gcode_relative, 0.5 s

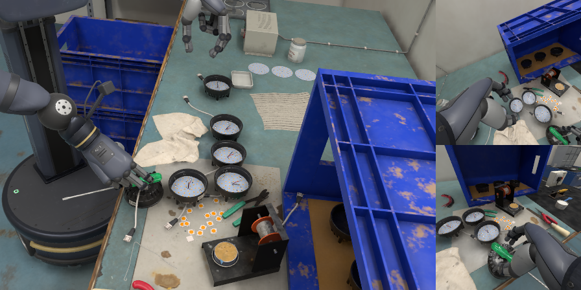R 591 -40 80, -3 53 -85, 100 -1 -4, 50, tips 15 13 125, 23 78 126, 6 77 126, -10 40 66, -21 39 60. L 582 130 340, 16 -26 -95, -65 -75 10, 33, tips 15 -22 125, 24 -71 126, 7 -71 125, -10 -40 66, -21 -39 60. Camera 1139 -360 743, -52 53 -67, 65 75 9

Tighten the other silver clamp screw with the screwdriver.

T1 G91 G1 X-3.2 Y-2.8 Z6.7 A-18.5 B-0.4 C-10.2 S35.7
T1 M100 (thumb) 0.8 9.1 -1.9
T1 M100 (index) 0.0 -4.8 -1.3
T1 M100 (middle) 0.0 -5.2 -1.8
T1 M100 (little) 0.1 -0.1 -1.0
T2 G91 G1 X-1.9 Y9.5 Z18.7 A13.2 B7.8 C7.8 S33.4
